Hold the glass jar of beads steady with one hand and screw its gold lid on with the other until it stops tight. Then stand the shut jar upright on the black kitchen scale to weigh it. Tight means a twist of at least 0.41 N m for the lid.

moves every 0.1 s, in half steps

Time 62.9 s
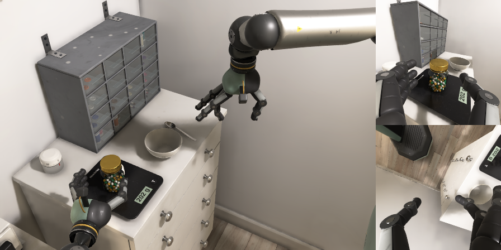C541 R533651434501600499400501500070t500455645i523602629m500543647r477603629e609584426 L445681403507509599600502493088t500554645i523448647m500448647r477448647e492647279

hold
hold
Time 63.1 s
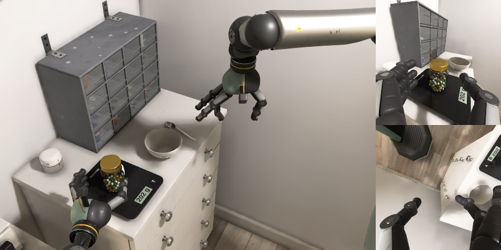C541 R533651434501600499400501500070t500455645i523602629m500543647r477603629e609584426 L445681403507509599600502493088t500554645i523448647m500448647r477448647e492647279

done
